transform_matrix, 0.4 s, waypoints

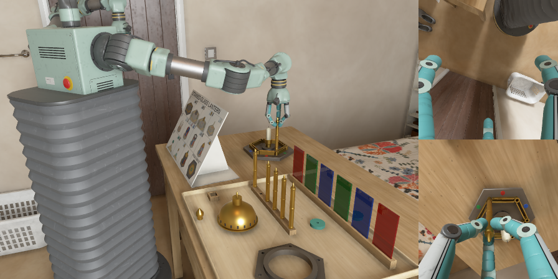R 514 -560 938, 2 0 -100, 20 98 0, 7, tips 0 -9 147, 10 6 146, -11 7 147. L 410 189 1204, 0 0 -100, -98 -22 0, 142, tips 0 82 147, 71 -41 147, -71 -41 147. Base. Camera -714 -1067 1371, 77 53 -35, 56 -83 -4
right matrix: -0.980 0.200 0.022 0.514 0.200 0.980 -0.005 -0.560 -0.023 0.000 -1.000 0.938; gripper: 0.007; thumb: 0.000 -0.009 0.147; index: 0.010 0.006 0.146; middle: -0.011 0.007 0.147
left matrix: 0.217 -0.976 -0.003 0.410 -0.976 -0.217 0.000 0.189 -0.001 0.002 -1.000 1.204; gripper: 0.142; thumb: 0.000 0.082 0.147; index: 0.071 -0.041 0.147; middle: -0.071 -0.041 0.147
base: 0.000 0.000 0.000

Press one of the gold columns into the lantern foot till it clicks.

right matrix: -0.978 0.207 0.014 0.514 0.207 0.978 -0.001 -0.560 -0.014 0.001 -1.000 0.927; gripper: 0.000; thumb: 0.000 0.006 0.138; index: -0.008 -0.003 0.135; middle: 0.010 -0.006 0.133
left matrix: 0.218 -0.976 -0.002 0.410 -0.976 -0.218 0.004 0.189 -0.004 0.001 -1.000 1.204
